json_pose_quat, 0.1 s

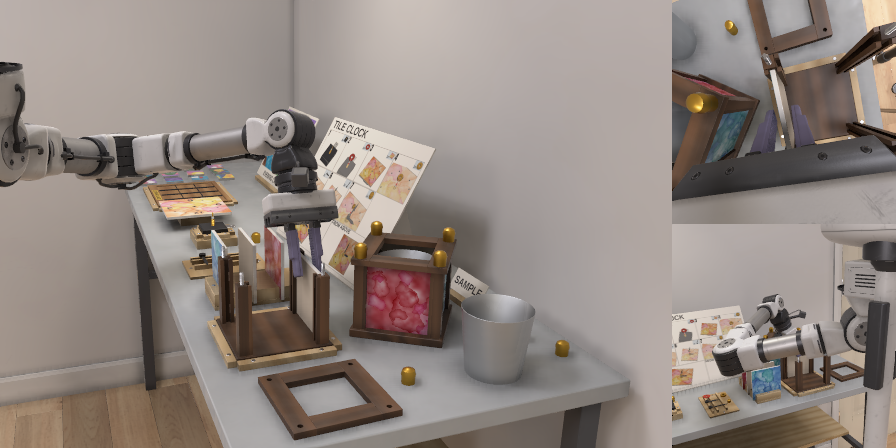R 638 -219 111, -16 -38 -91, -92 38 0, 22. Base. Camera -59 -1013 504, 66 69 -29, 73 -69 1
{"arm": {"position": [0.638, -0.219, 0.111], "rotation": [0.176, 0.542, -0.813, 0.117], "gripper": 0.022}, "base": [0.000, 0.000, 0.000]}

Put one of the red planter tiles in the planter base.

{"arm": {"position": [0.638, -0.219, 0.124], "rotation": [0.177, 0.542, -0.813, 0.118]}}
